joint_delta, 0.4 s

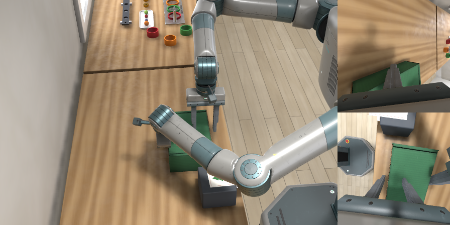R joints 97 16 -104 104 -88 77 -2, 550 -2 92, 2 0 -100, 100 -1 2, 61. L joints 67 23 -67 78 -91 72 47, 699 -4 57, 0 -57 -82, 0 -82 57, 0. Torso joints 668. Base. Camera 691 1302 1227, -1 -78 -63, -100 5 -5

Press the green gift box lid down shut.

R492497500483511502484501 L500499500497501500498500 B500500500
